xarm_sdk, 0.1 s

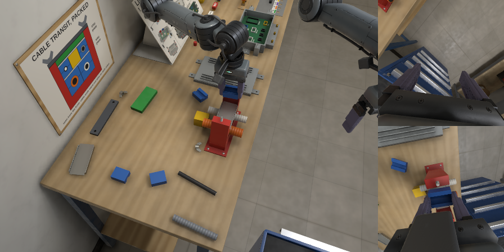R 338 -61 177, 6 9 -99, 57 81 11, 50. L 611 197 276, 0 0 -100, 0 100 0, 94. Base. Camera 926 -366 894, -56 15 -81, 27 96 0
right.set_servo_cartesian([338.4, -61.3, 176.6, 173.9, 0.0, 144.8])
right.set_gripper_position(449)
left.set_servo_cartesian([610.5, 196.8, 276.3, -180.0, 0.0, -180.0])
left.set_gripper_position(850)
base.move(0.0, 0.0, 0.0)

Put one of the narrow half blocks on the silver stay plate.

right.set_servo_cartesian([339.4, -61.6, 167.6, 174.1, -0.5, 144.8])
right.set_gripper_position(358)
